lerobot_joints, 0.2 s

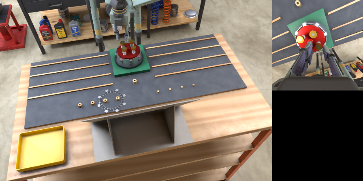R joints -69 112 54 126 50 103 132, 518 -19 173, 0 0 -100, -37 -93 0, 31. Torso joints 563. Base. Camera 1438 -110 926, -60 10 -79, 20 98 -3
{"j1.pos": -68.8, "j2.pos": 111.9, "j3.pos": 53.6, "j4.pos": 126.0, "j5.pos": 50.1, "j6.pos": 103.1, "j7.pos": 132.4, "grip.pos": 26, "t1.pos": 563.2, "forward.pos": 0.0, "left.pos": 0.0, "turn_left.pos": 0.0}

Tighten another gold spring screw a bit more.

{"j1.pos": -71.6, "j2.pos": 115.9, "j3.pos": 55.2, "j4.pos": 125.3, "j5.pos": 48.4, "j6.pos": 99.7, "j7.pos": 109.6, "grip.pos": 26, "t1.pos": 562.7, "forward.pos": -0.1, "left.pos": 0.0, "turn_left.pos": 0.0}
